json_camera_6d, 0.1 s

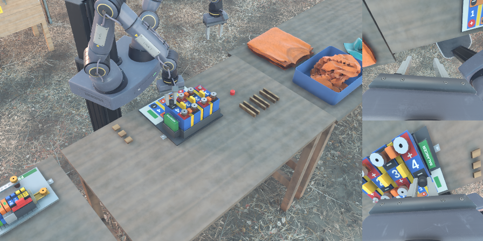R -45 -85 1570, 0 69 72, -94 25 -23, 23. L 166 -433 1797, 0 69 72, -93 26 -25, 58. Base. Camera 1213, 0 -69 -72
{"right": {"position": [-0.045, -0.085, 1.570], "rotation": [0.338, 0.679, -0.651, -0.941, 0.246, -0.232], "gripper": 0.023}, "left": {"position": [0.166, -0.433, 1.797], "rotation": [0.360, 0.674, -0.645, -0.933, 0.260, -0.250], "gripper": 0.058}, "base": [0.000, 0.000, 0.000]}

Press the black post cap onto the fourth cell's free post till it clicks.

{"right": {"position": [-0.045, -0.077, 1.579], "rotation": [0.338, 0.680, -0.650, -0.941, 0.245, -0.233], "gripper": 0.000}, "left": {"position": [0.166, -0.433, 1.797], "rotation": [0.360, 0.674, -0.645, -0.933, 0.260, -0.249], "gripper": 0.058}, "base": [0.000, 0.000, 0.000]}
